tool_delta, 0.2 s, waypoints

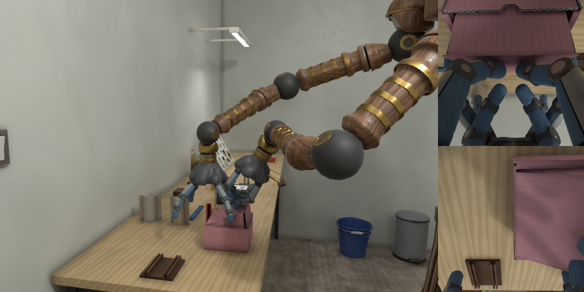R -37 407 1187, 0 100 0, 55 0 -84, 195, tips 0 -129 165, 128 8 166, 8 127 166, -130 0 166. L 54 362 1168, -49 87 10, 46 35 -82, 26, tips 0 23 179, 23 0 179, 0 -23 179, -23 0 179. Base. Camera 514, 0 14 99, 100 0 0

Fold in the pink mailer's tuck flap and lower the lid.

R496496489500500500500t500500500i502493500m494503499r500500500 L510510515500500500501t500501500i500500500m500499500r499499500 B500500500
